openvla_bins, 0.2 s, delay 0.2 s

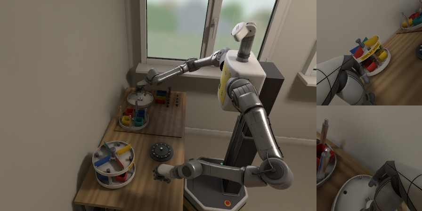R -153 -95 1843, -3 81 59, -99 -9 8, 36, tips 13 15 134, 16 86 135, 7 47 80, -11 44 71. L 15 389 1121, -22 74 64, 90 41 -17, 12, tips 16 -31 122, 18 -72 124, 7 -47 80, -11 -43 71. Base. Camera 1129, 2 -80 -59

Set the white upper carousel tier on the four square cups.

124 130 146 128 128 128 89 128 128 128 128 128 128 128 128 128 128 128 128 128 128 128 128 128 128 29 128 128 128 128 128 128 128 128 128 128 128 128 128 128 128
